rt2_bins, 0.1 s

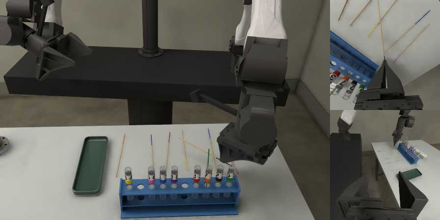R 248 -150 179, 29 87 -39, 95 -30 4, 75. L 458 214 48, 1 0 -100, -82 57 0, 1. Camera 964 113 537, -81 -5 -58, -7 100 1

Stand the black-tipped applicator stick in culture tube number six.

0 128 128 128 128 128 128 0 131 127 143 127 118 126 255
